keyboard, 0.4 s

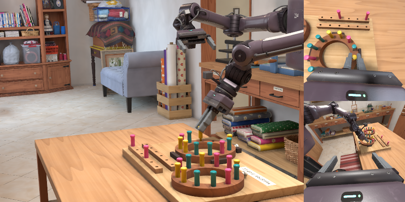R 179 155 1876, 24 40 -88, -97 5 -24, 110. L 143 371 1473, -60 79 -16, -27 0 96, 14. Camera 1303, -1 19 98, 100 3 0

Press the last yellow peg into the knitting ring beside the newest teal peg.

R> d1 w1 L> d2 f19 s1 x14
